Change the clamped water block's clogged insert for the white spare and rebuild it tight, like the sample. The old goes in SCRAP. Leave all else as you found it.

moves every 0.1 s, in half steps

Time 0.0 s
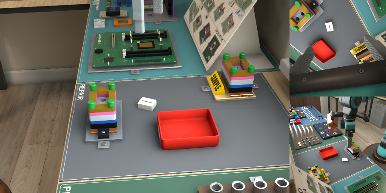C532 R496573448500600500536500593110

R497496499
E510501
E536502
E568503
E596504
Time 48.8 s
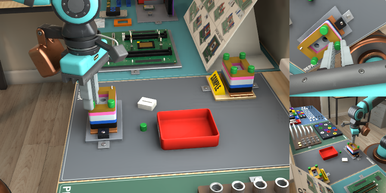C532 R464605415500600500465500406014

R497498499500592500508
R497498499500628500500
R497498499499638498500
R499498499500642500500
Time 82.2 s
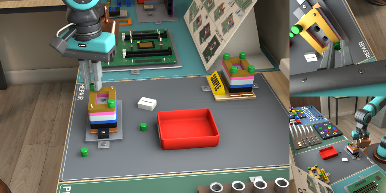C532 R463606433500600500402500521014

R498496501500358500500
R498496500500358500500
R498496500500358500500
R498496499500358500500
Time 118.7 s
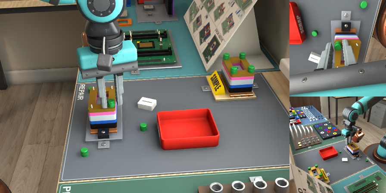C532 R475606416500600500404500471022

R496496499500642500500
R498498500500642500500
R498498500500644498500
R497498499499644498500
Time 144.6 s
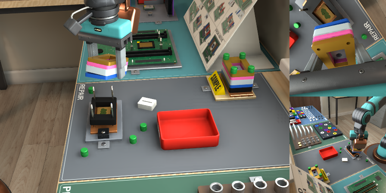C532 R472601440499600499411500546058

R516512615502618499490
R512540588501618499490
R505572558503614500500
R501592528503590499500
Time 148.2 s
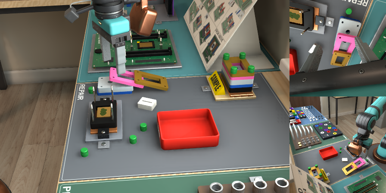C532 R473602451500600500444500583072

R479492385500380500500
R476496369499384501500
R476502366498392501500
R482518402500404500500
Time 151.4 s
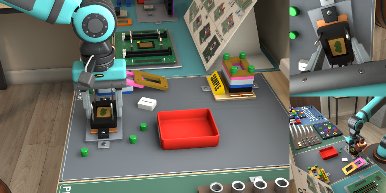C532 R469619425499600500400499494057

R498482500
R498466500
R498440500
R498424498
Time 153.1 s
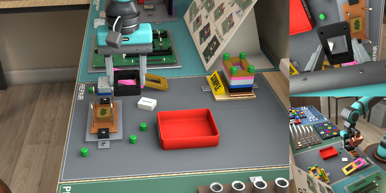C532 R485601430499600500400499494057

R610498535
R610500534
R610504536
R602514534
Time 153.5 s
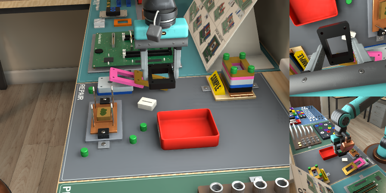C532 R504601436500600500400500494057

R577544526
R547576515
R522592505
R506590500
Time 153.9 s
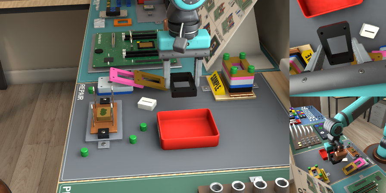C532 R515612439500600500400500494057

R500570500
R496550500
R498526500
hold
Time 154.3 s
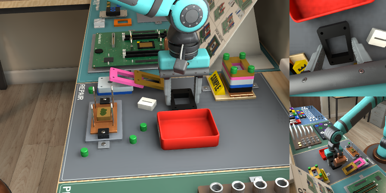C532 R515622439500600500400500494057

hold
hold
R498498498500500500515
hold
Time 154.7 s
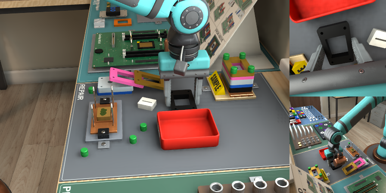C532 R515622439500600500400500494069

hold
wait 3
R498464500
R496430500
R488392497
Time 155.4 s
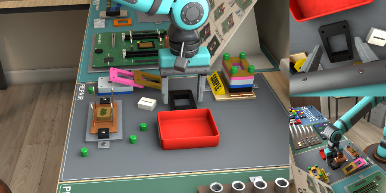C532 R515620439500600500400500494072

R474382493
R437404478
R402440466
R372472459
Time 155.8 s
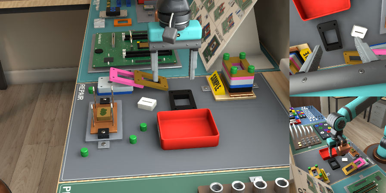C532 R507603437500600500400500494072

R356488454
R331496446
R311498439
R343510449
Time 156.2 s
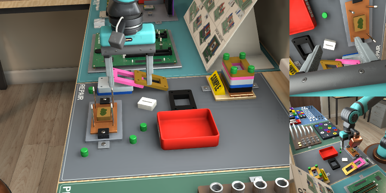C532 R481602428500600500400500494072

R406526469
R465548488
R492560498
R496548500
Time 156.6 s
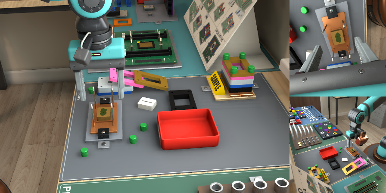C532 R469608424500600500400500494072

R496526500
hold
R498500500
hold
hold
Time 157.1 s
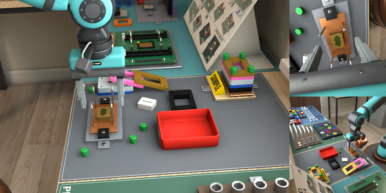C532 R469612425500600500400500494072

R500514500500500500474
R500530500
R500536500
R498530500
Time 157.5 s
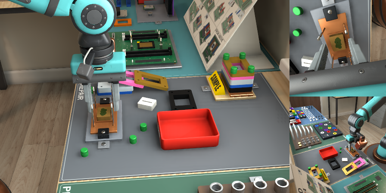C532 R469616425500600500400499494046

R498518500
hold
hold
hold
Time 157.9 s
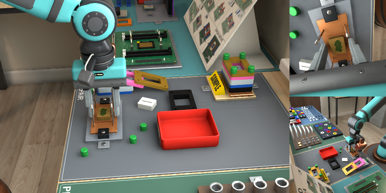C532 R469618425500600500400500494046

hold
R498498498500500500460
R498498498500500500460
R498498498500500500460
R498498500500500498490
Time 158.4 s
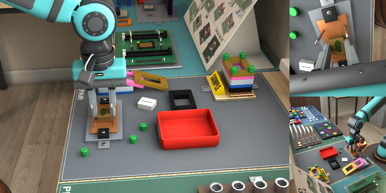C532 R469618425499600500400499494029

R498498500500500498490
R498498500500500500490
hold
hold
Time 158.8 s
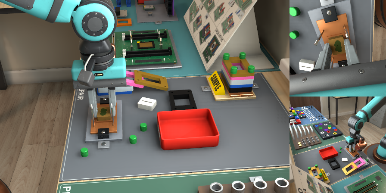C532 R469618425499600500400499494029

hold
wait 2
R498466500
R498436500500498498500
R498404500500490498500
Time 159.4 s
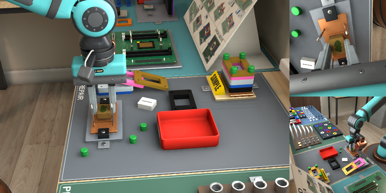C532 R469614425500600500400499494029

R506398496500482500500
R555420482500472500500
R610452467502468500500
R641482458500466500500
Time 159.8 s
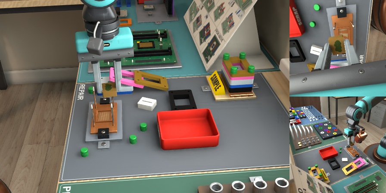C532 R476601423500600500402500481029

R645496457500466500500
R638498458499464498500
R631500460501464498500
R620516462501464498500
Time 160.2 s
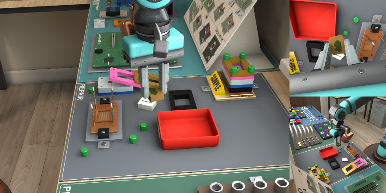C532 R497600417500600500407500464029

R603536467501466498500
R568552479499472497500
R535556490498478499500
R510540495
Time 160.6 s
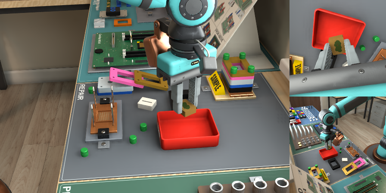C532 R514608412500600500416500446029

hold
R498504499501498498500
hold
hold
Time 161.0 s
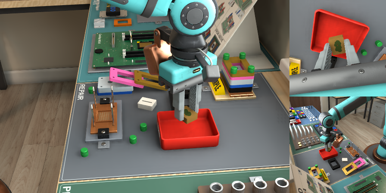C532 R514611412500600500417500444029

hold
R498524496
R497548493
R498558492
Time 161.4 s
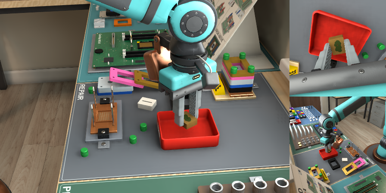C532 R514616411500600500417500444029

R499548494
R498528499
hold
hold
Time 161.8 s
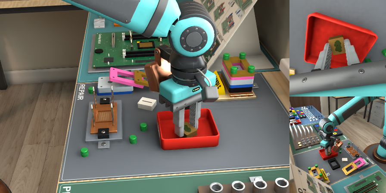C532 R514621411500600500417500444029

hold
R498498499500500500518
hold
hold
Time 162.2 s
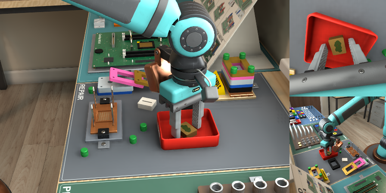C532 R514621411500600500417500444047

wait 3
R498472499500494500500
R494450505500486500500
R472444534500474500500
R445456569500462500500
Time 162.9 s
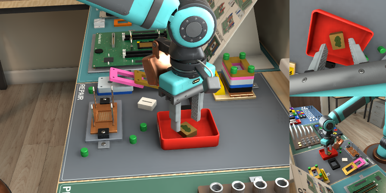C532 R513615412500600500421500438047

R427474593500454500500
R423486600500452500500
R424496597500452500500
R429502590500454500500
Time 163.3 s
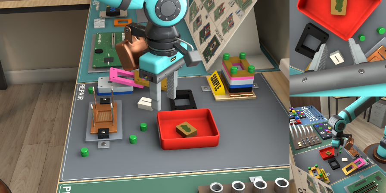C532 R502613428500600500440500420047

R444512572503460500500
R459520550503470501500
R477518529501482502500
hold
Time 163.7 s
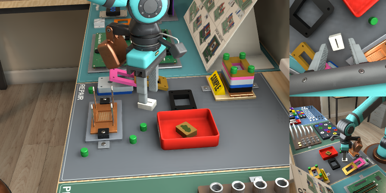C532 R494615438500600500457500410047

hold
hold
hold
R496512500502498499500
R496526502502496499500
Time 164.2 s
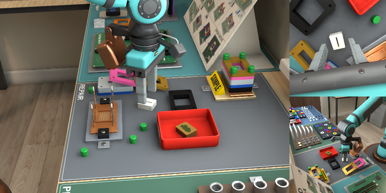C532 R494616439500600500458500409047

R496532502
R498528501
R497516499
hold
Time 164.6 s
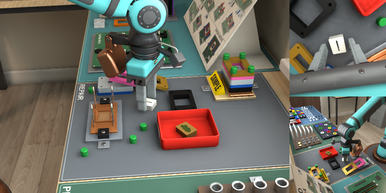C532 R494621439500600501460501409047

R497500499
hold
hold
R497498499500500500460
R497498499500500500460
R497498499500500500460
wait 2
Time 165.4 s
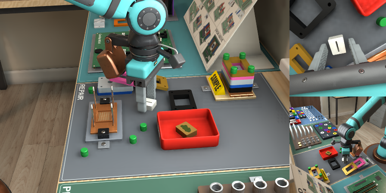C532 R493622439500600501460500409047

hold
R499496498499500498471
hold
hold
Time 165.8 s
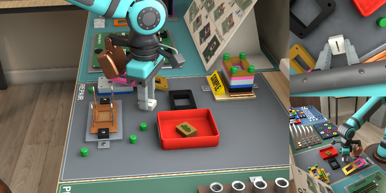C532 R493622439500600500460500408029

R498498501500500500500
hold
hold
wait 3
R497468499500514500500
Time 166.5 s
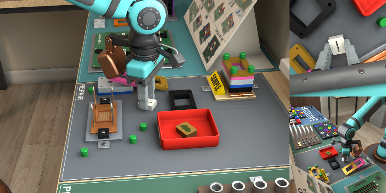C532 R493622439500600500460500408029

R497436499500530500500
R495398498500552500500
R487384493500568500500
R458400474500580500500
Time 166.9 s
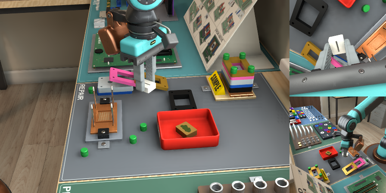C532 R493606438500600500434500425029

R424432455500584500500
R399464440500586500500
R388488435500586500500
R401524443500584500500
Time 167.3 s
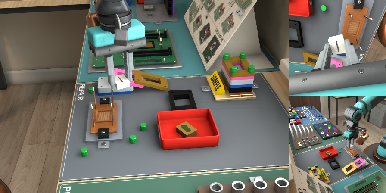C532 R477601429500600500406500465029

R421552456500576500500
R452570473500552500500
R474566485500528500500
R490544495
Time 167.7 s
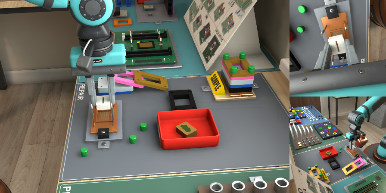C532 R469610425500600500400500493029

hold
R498504500
hold
hold
R500506502511500489500
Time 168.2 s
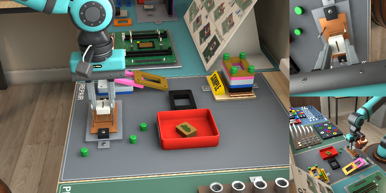C532 R469613425500600501400500494029

R500514502517500479500
R498516500517500479500
R498514500
R498512500
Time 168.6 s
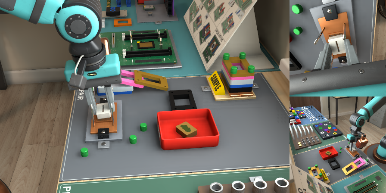C532 R469616425510599509401510494029

R500510500
R496504496
R494502494
R494500496496500506500
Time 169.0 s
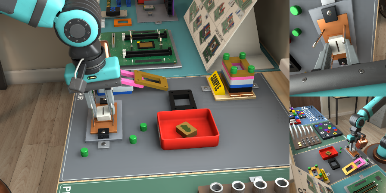C532 R469617425510599509401511494029

R496502498489500511500
R498504498485500515500
R498504498485500515500
R498502500489500511500
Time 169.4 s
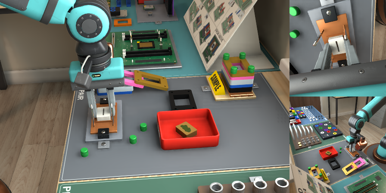C532 R469618425502600502400502494029

hold
R500500500
hold
hold
R498498500
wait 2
